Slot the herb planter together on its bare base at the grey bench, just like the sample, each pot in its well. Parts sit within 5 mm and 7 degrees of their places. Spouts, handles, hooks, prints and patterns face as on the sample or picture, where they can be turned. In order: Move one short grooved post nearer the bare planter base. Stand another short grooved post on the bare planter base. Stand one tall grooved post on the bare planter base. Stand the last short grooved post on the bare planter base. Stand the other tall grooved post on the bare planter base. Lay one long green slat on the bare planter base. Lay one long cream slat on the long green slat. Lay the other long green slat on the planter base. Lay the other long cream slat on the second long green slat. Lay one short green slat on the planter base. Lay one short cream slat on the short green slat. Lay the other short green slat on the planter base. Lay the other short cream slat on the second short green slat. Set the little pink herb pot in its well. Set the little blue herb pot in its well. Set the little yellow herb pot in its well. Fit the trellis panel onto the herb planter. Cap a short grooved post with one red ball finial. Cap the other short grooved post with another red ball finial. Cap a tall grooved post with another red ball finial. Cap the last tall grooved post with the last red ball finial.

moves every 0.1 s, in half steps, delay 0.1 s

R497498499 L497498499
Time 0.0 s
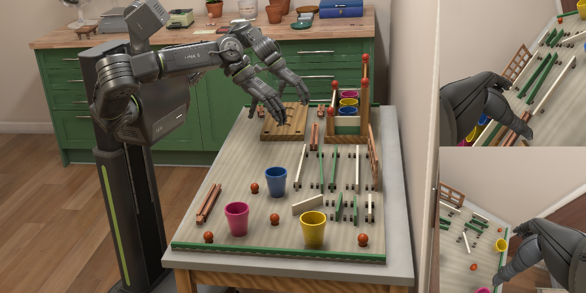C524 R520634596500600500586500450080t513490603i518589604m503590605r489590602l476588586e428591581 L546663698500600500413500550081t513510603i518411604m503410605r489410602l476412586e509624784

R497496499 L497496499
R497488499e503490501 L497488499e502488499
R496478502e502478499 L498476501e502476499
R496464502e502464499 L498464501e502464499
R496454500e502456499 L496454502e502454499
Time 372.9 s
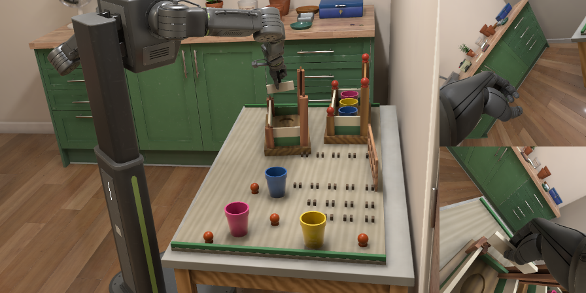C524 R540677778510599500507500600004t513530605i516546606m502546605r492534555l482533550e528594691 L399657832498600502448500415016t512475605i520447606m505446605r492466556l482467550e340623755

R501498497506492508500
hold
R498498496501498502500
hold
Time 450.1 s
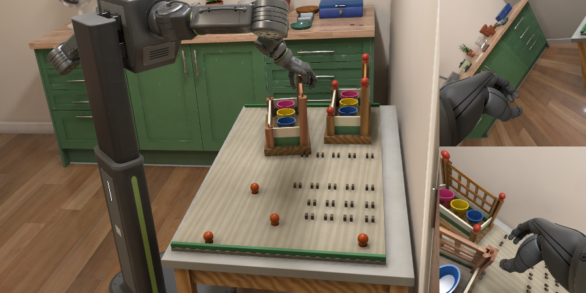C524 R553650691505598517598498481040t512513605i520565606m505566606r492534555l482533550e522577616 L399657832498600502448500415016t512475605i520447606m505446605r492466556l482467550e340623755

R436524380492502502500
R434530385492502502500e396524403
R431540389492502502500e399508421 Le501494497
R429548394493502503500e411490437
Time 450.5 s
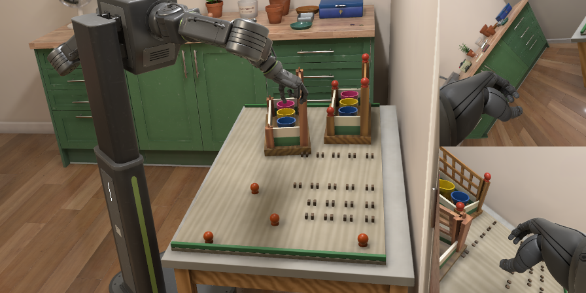C524 R544654672504599513598498480040t512513605i520565606m505566606r492534555l482533550e508583601 L399657832498600502448500415016t512475605i520447606m505446605r492466556l482467550e339624755

R428558401493502503500
R428566410492502502500
R427578419492502502500e484484490
R427588428493502503500e519494507
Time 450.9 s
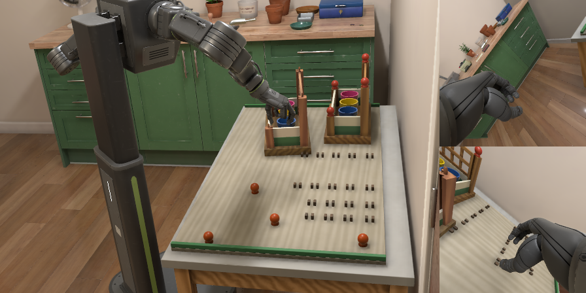C524 R531664654503600509598499479040t512513605i520565606m505566606r492534555l482533550e494580592 L399657832498600502448500415016t512475605i520447606m505446605r492466556l482467550e340623755

R429598442493502503500e549516526
R432608454493502503500
R437614468493502503500
R441614477493502503500e551588549
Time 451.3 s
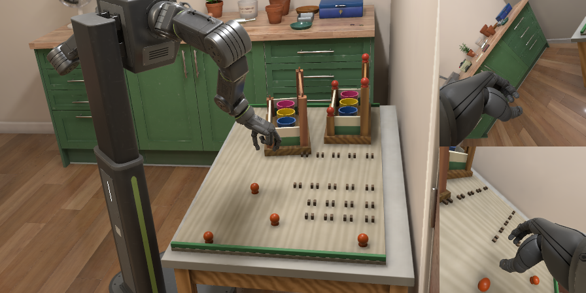C524 R518681642502600504598499478040t512513605i520565606m505566606r492534555l482533550e500582595 L399657832498600502448501415016t512475605i520447606m505446605r492466556l482467550e340623755

R451598485
R461576492
R476542496496500502500
R488518499
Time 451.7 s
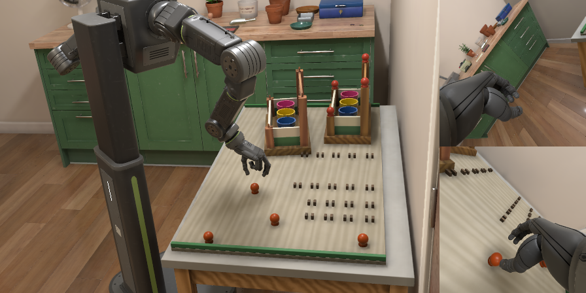C524 R509699639501600501597499477040t512513605i520565606m505566606r492534555l482533550e507597603 L399657832498600502448500415016t512475605i520447606m505446605r492466556l482467550e340623755

hold
hold
hold
hold
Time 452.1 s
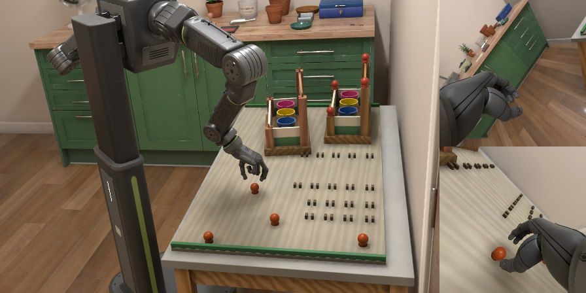C524 R508702639500600500597500478040t512513605i520565606m505566606r492534555l482533550e508599605 L399657832498600502448500415016t512475605i520447606m505446605r492466556l482467550e340623755

hold
R503500501
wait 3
R501520502500502500500
R501538502e498530510
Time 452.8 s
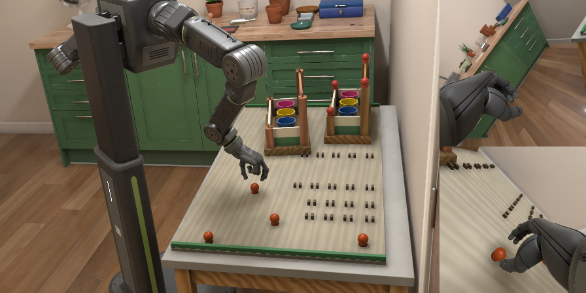C524 R508702639500600500597500478040t512513605i520565606m505566606r492534555l482533550e508599605 L399657832498600502448500415016t512475605i520447606m505446605r492466556l482467550e340623755

R501548502e495540513
R500542500
R500526500
hold
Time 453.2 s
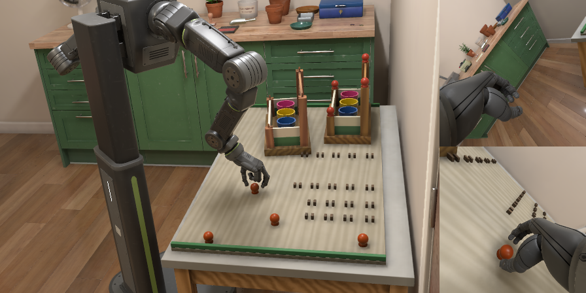C524 R508709639500600500597500477040t512513605i520565606m505566606r492534555l482533550e507605607 L399657832498600502448500415016t512475605i520447606m505446605r492466556l482467550e340623755

hold
hold
Rt500504500i500497500m500497500
Rt500509500i500491500m500491500
Rt500507500i500493500m500493500
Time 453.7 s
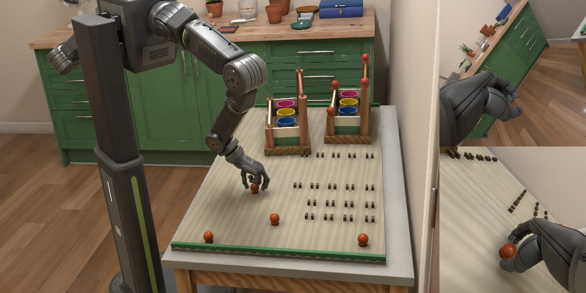C524 R508710639500600500597500477039t512514605i520565606m505565606r492534555l482533550e507606607 L399657832498600502448500415016t512475605i520447606m505446605r492466556l482467550e340623755

Rt501507499i499496499m500496499l500500499
Rt500501500i500497500m500498500
Ri500498500m500499500
Rt500509498i500494499m500495498r500500499
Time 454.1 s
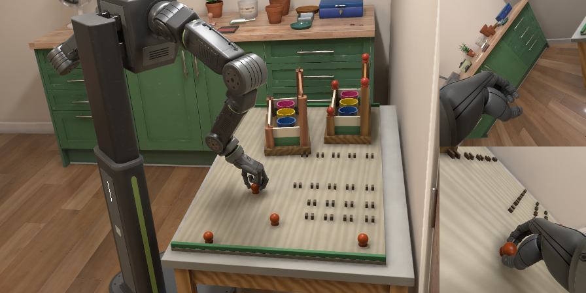C524 R508710639500600500597500477025t513520605i520558605m505558605r492534555l482533550e507606607 L399657832498600502448500415016t512475605i520447606m505446605r492466556l482467550e340623755

Rt501518495i499491498m500491497r500500497l500500498
Rt502522493i498490497m500490496l501500498
hold
Rt502521493i498489497m500489496r499500498l501501498
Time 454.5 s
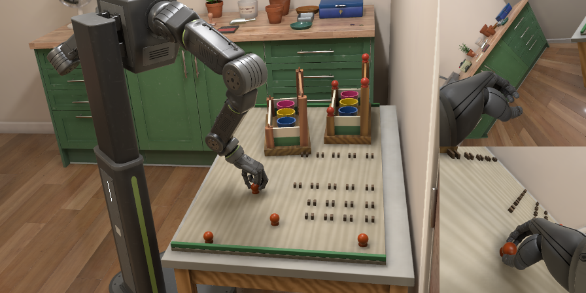C524 R508710639500600500597500477021t513523604i520556605m505557605r492534553l482533548e507606607 L399657832498600502448500415016t512475605i520447606m505446605r492466556l482467550e340623755

Rr499500498l500500498
Rr500500498l500500498
Rr500500498l500500498
R498498501
R498490501r500501498l500501498
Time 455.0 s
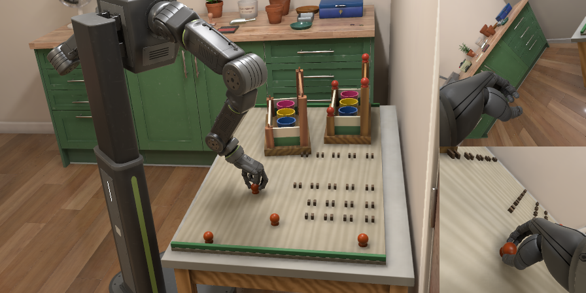C524 R508710639500600500597500477021t513523604i520556605m505556605r492534550l482533545e507606607 L399657832498600502448500415016t512475605i520447606m505446605r492466556l482467550e340623755

R500478500
R500462500
R500450500
R500450500r500501499l500501499
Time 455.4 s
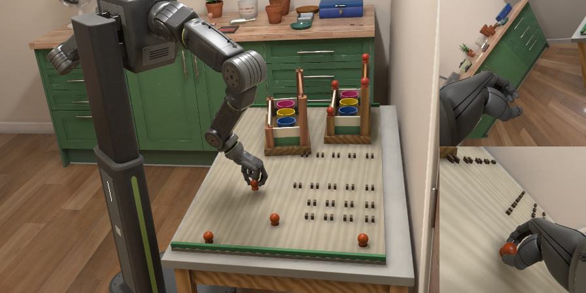C524 R508706639500600500597500477021t513523604i520556605m505556605r492535548l482534544e507604606 L399657832498600502448500415016t512475605i520447606m505446605r492466556l482467550e340623755

R500458500
R500476500
hold
R500498500
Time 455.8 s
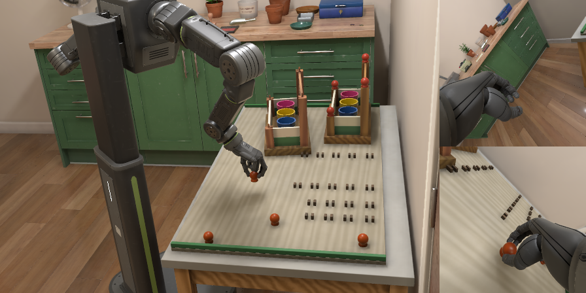C524 R508699639500600500597500477021t513523604i520556605m505556605r492536547l482535543e506598603 L399657832498600502448501415016t512475605i520447606m505446605r492466556l482467550e340623755

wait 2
R510480502501494502500
R522458505501484502500
R540430510500472500500
R550414519502464499500
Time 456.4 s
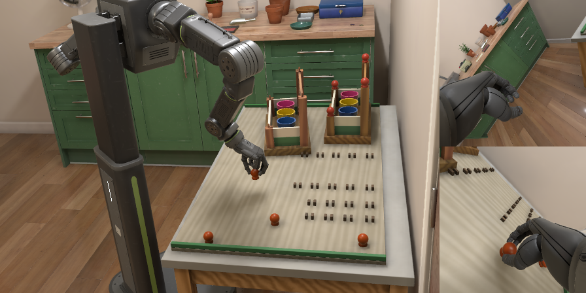C524 R510696639499600500598501480021t513523604i520556605m505556605r492536547l482535543e505594601 L399657832498600502448500415016t512475605i520447606m505446605r492466556l482467550e340623755

R558404530502460499500
R562404544502458499500
R564412561502456499500
R561422575502456499500
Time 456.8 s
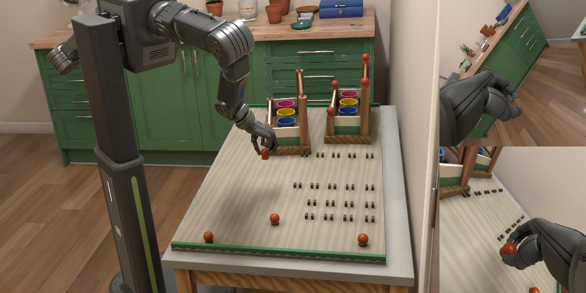C524 R519680644499600500600501503021t513523604i520556605m505556605r492536547l482535543e499579595 L399657832498600502448501415016t512475605i520447606m505446605r492466556l482467550e340623755

R556436588503456501500
R551448600503456501500
R544464610502456499500
R534478616502456499500
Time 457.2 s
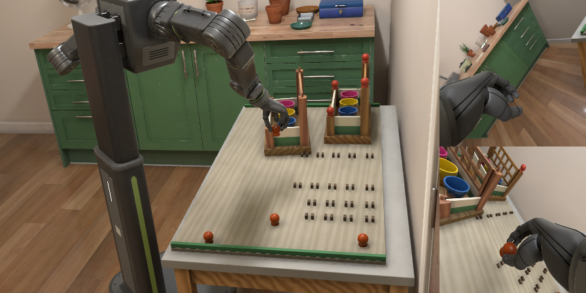C524 R531667661499600501594501533021t513523604i520556605m505556605r492536547l482535543e500577596 L399657832498600502448501415016t512475605i520447606m505446605r492466556l482467550e340623755

R522494620502458499500
R512506622502458499500
R496520621500458500500
R483532616500456500500e554572565
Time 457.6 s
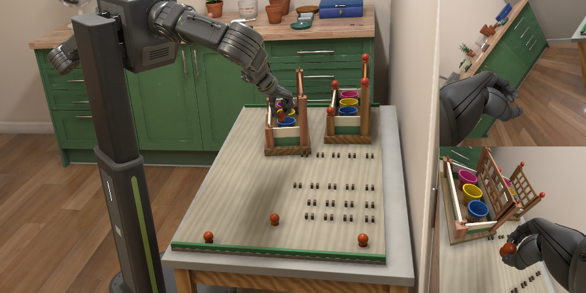C524 R535666683498600501582501557021t513523604i520556605m505556605r492536547l482535543e510589604 L399657832498600502448500415016t512475605i520447606m505446605r492466556l482467550e340623755

R466546604501456502500e545568565
R456554591503458501500e538560564
R454550568503466501500
R460538547502476499500
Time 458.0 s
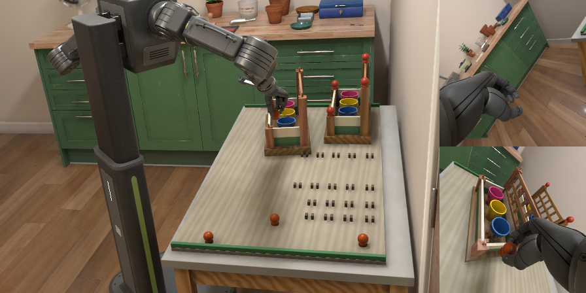C524 R530673699497600500567501575021t513523604i520556605m505556605r492536547l482535543e516598613 L399657832498600502448500415016t512475605i520447606m505446605r492466556l482467550e340623755

R473522523500486500500
hold
hold
hold
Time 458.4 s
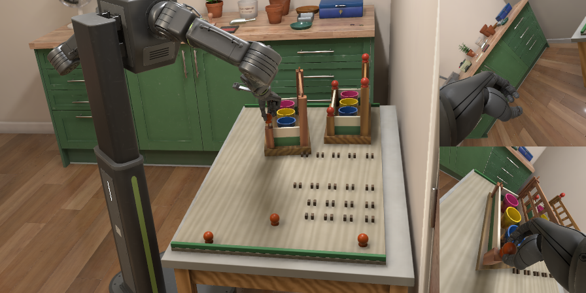C524 R525679706497600500558501582021t513523604i520556605m505556605r492536547l482535543e518603618 L399657832498600502448500415016t512475605i520447606m505446605r492466556l482467550e340623755

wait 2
R500502500502500499500i499489496m499490497
R499506498504498500500
R499508498
R499510498
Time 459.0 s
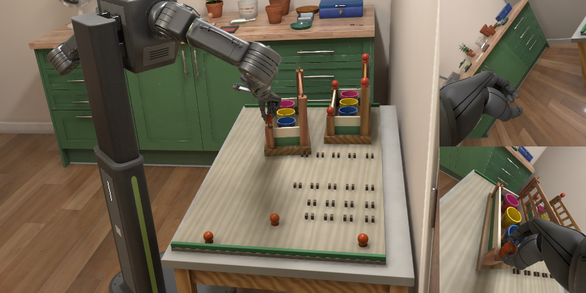C524 R525679706497600502557500582020t513523604i520555605m504556605r492536547l482535543e518603617 L399657832498600502448500415016t512475605i520447606m505446605r492466556l482467550e340623755

R500512500
R500512500
R500512500
R500514500
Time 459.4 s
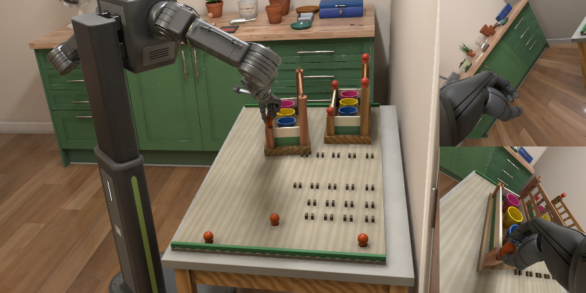C524 R525681706497600502557500582020t513523604i520555605m504556605r492536547l482535543e518604618 L399657832498600502448500415016t512475605i520447606m505446605r492466556l482467550e340623755

R502514499
R502500499
hold
hold
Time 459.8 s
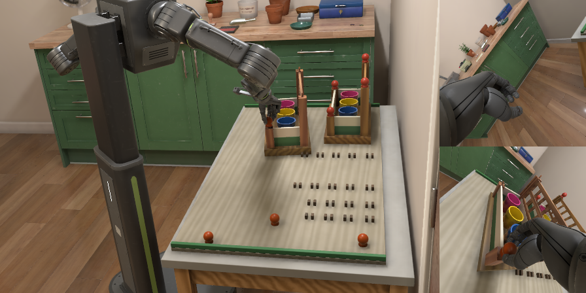C524 R525682706497600502557500582020t513523604i520555605m504556605r492536547l482535543e518605618 L399657832498600502448500415016t512475605i520447606m505446605r492466556l482467550e340623755

R499498498
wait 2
Rt501519494i498491498m501491497
Rt500509498i499496499m501496499
Rt500499500i500500499m499500500
Rt500499500i500501500m499501500
Rt500498500i500501500m500501500
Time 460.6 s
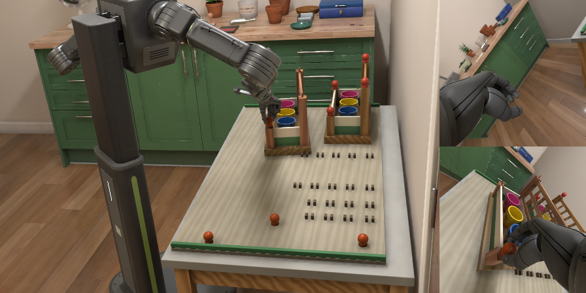C524 R525682706497600502557500582023t512521604i521556605m504557606r492536547l482535543e518605618 L399657832498600502448500415016t512475605i520447606m505446605r492466556l482467550e340623755

Rt500498500i500502500m500502500
Rt500497500i500503500m500503500
Rt500498500
Ri500501500m501501499r500500501l500499502
Ri500501500r500497503l500499503
Rr500498505l501498503
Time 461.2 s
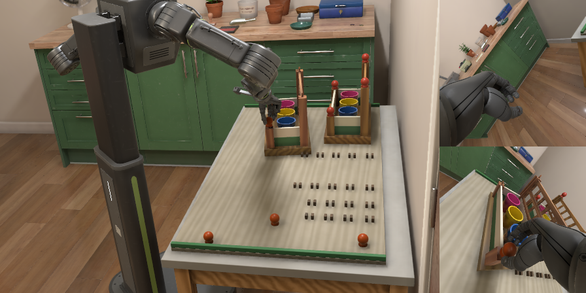C524 R525682706497600502557500582029t512518604i521560605m504561605r492535549l482534544e518605618 L399657832498600502448500415016t512475605i520447606m505446605r492466556l482467550e340623755

R498492501m501500500r500499503l501499504
R498480501r500500502l500500503
R499472498i499500500r500500502l500500503
R499470498
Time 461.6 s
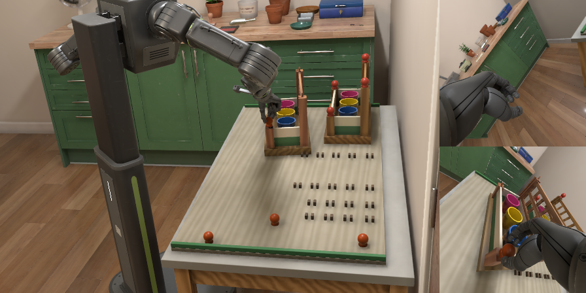C524 R525679706497600502557500582029t512518604i520560605m505561605r492534552l482533548e518603617 L399657832498600502448500415016t512475605i520447606m505446605r492466556l482467550e340623755

R499478498r500500502
Rr500500502l500500501
hold
R499498498
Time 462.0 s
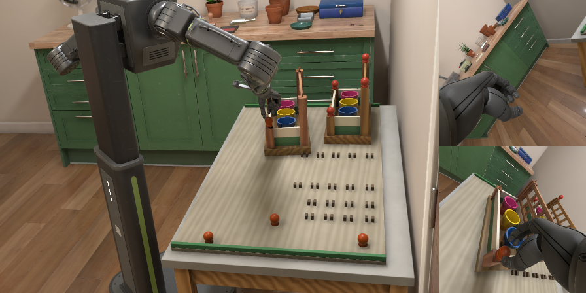C524 R525676706497600502557500582029t512518604i520560605m505561605r492534555l482533550e518602617 L399657832498600502448500415016t512475605i520447606m505446605r492466556l482467550e340623755

hold
Rt500501500m500499500
Rt500507500i500495500m500494500
Rt500511500i500489500m500489500
R498500501499500498500t500506500i500493500m500494500
R498500501498500496500t502514496i499494499m500494498r500500499l500500499
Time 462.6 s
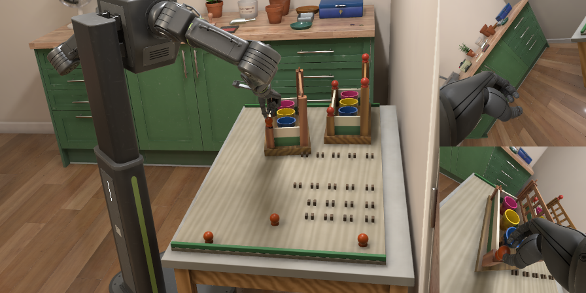C524 R525676706497600502557500582013t512527604i520552605m505552605r492534555l482533550e518602616 L399657832498600502448500415016t512475605i520447606m505446605r492466556l482467550e340623755

R498498501498500496500t500501500i500498500m500497500r500500501l501500500
R500498500497500497500t501507498i500496499m500496499r499500500
R499500498t499494502i501502501m500501501r500500501l500500501
R499502498499500498500t500501500i500499500m500499500
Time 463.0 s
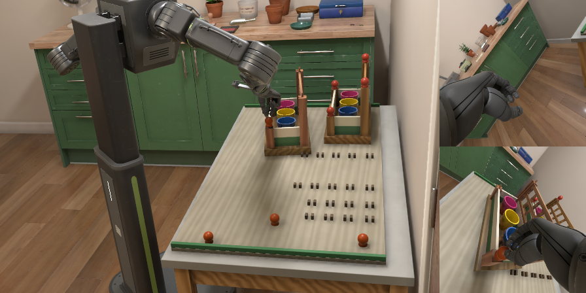C524 R525676706499600501557500582004t513532603i520549605m505549604r492534555l482533550e518602617 L399657832498600502448500415016t512475605i520447606m505446605r492466556l482467550e340623755

R499504498t502516493i499492497m499492496r500501498l500500499
R500504500t500499500i500499500m500501500r500501500l500499500
Rt501508498i499496499m500496499r500500499l500500499
Rt499491503i500504501m501504502r500500501l500500501
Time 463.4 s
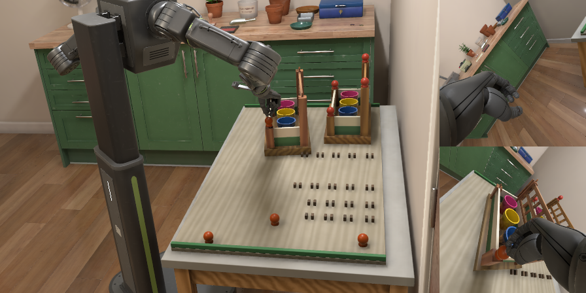C524 R525677706500600501557500582000t513536602i520547604m505547603r492534555l482533550e518603617 L399657832498600502448500415016t512475605i520447606m505446605r492466556l482467550e340623755

Ri501502501
Rt499493502r500500501
Rm500501501
hold
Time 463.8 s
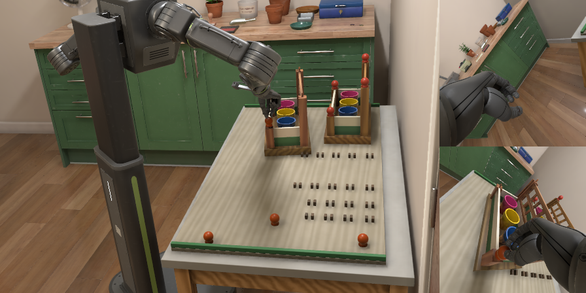C524 R525677706500600501557500582007t513529604i520549605m506549605r492534556l482533551e518603617 L399657832498600502448500415016t512475605i520447606m505446605r492466556l482467550e340623755

R499500498
hold
R497500497
R497500497
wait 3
R499504498
R500510500
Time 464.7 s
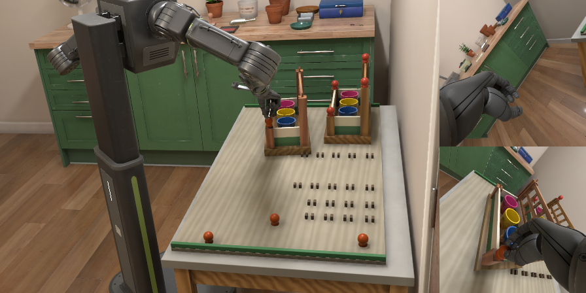C524 R525677706500600501557500582007t513529604i520549605m506549605r492534556l482533551e518603617 L399657832498600502448500415016t512475605i520447606m505446605r492466556l482467550e340623755

R500516500
R500518500
R501520497m500503502
R503520497m500504503
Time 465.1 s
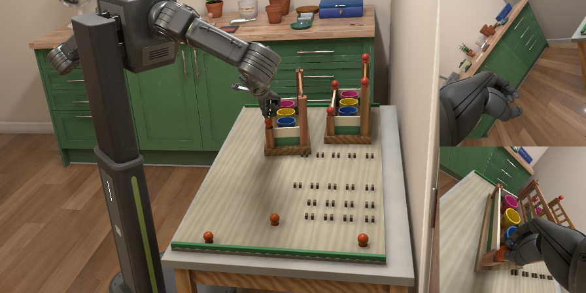C524 R525678706500600501557499582006t513529604i520549605m505546603r492534556l482533551e518604618 L399657832498600502448500415016t512475605i520447606m505446605r492466556l482467550e340623755

R503518497m500505503
R501518497
R501520497m500506504
R501522497
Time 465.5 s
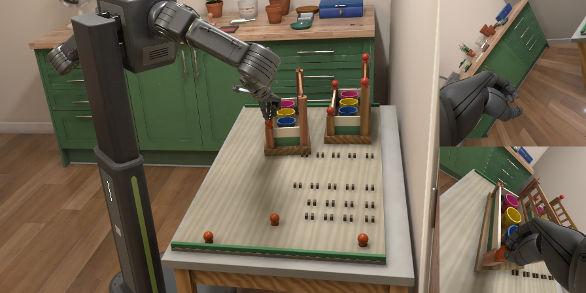C524 R526680706500600501557499582007t513529604i520549605m505547603r492534556l482533551e518605618 L399657832498600502448501415016t512475605i520447606m505446605r492466556l482467550e340623755

R501524497t500502500m500507505
R500526496t500501500m500508505
Rt501506499i499498500m500503503r500500499l500500499
R499528494t501508498i499496499m500501502r500500498l500500498
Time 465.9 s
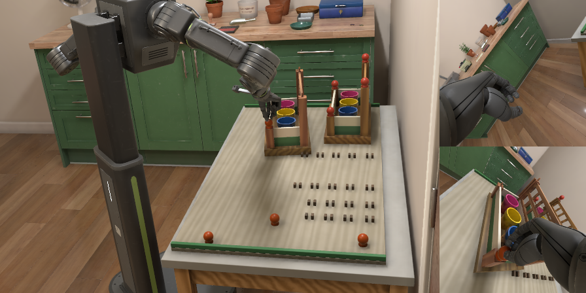C524 R526680707501600501557498582006t512529604i520549605m505547602r492534556l482533551e518605618 L398657832498600502448501415016t512475605i520447606m505446605r492466556l482467550e340623755

Rr500500497l501500498
Rl501500498
Rr500500498l501500498
hold
hold
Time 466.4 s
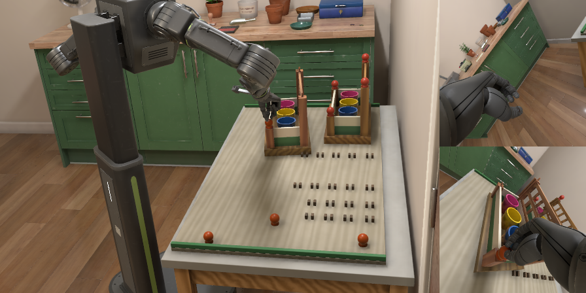C524 R525680706501600501557498582005t512530604i520546605m505548602r492534552l483533547e518605618 L398657832498600502448501415016t512475605i520447606m505446605r492466556l482467550e340623755

R505500496t501506498r500501499
R504494494497500503500t501502499i500502500m501502502r500500501
R506484493496500502500t500496500i500506500m501504502r500500502l500500501
R504474494496500502500t500491501i500508500m500506501r499500503
R503474497i500506501r500500502l500500501
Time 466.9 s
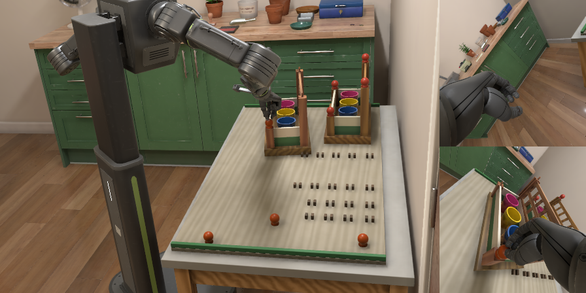C524 R526679706499600500557500582005t513532603i520548605m505550604r492534553l483533547e518604618 L399657832498600502448500415016t512475605i520447606m505446605r492466556l482467550e340623755

Rm500502501r500500502l500500502
hold
hold
hold
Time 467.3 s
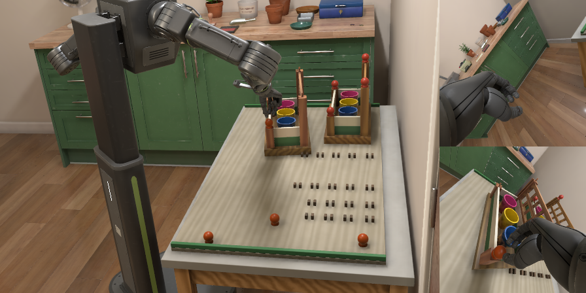C524 R526676705499600499557501582018t513524604i520554606m505555605r492534555l482533549e518602617 L399657832498600502448500415016t512475605i520447606m505446605r492466556l482467550e340623755

hold
R497500499
Re489516494
Re477530489
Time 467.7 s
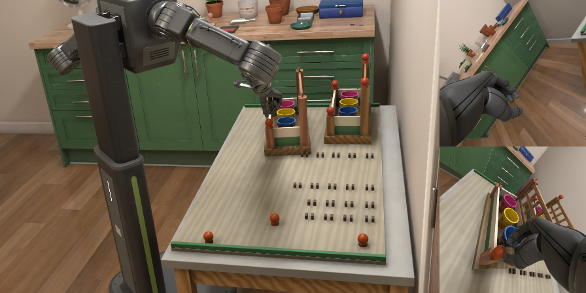C524 R526676706499600499557501582018t513524604i520554606m505554605r492534555l482533550e518603617 L399657832498600502448500415016t512475605i520447606m505446605r492466556l482467550e340623755

Re468540484
Re464544484
Re460548485
Re455554488
